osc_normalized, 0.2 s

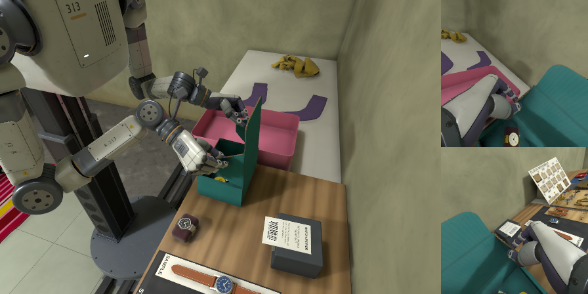R 483 -67 979, 72 40 -57, 49 -87 0, 0, tips 17 39 124, 17 52 124, 6 45 63, -10 42 56, -22 42 51. L 491 113 982, 72 -39 -57, -48 -88 -1, 0, tips 18 -40 123, 16 -54 125, 7 -45 62, -10 -42 56, -22 -41 51. Base. Camera 613 -511 1443, -23 71 -66, 95 31 1

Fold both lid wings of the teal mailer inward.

[-0.071, 0.017, -0.063, 0.000, 0.000, 0.000, 1.00, 0.000, 0.000, 0.000, 0.001, 0.005, 0.009, 0.000, 0.000, 0.000, 0.003, 0.009, -0.010, 0.000, 0.000, 0.000, -0.074, -0.036, -0.048, 0.000, 0.000, 0.000, 1.00, 0.000, 0.000, 0.000, 0.000, 0.000, 0.000, 0.000, 0.000, 0.000, 0.000, 0.000, 0.000, 0.000, 0.000, 0.000, 0.000, 0.000, 0.000]
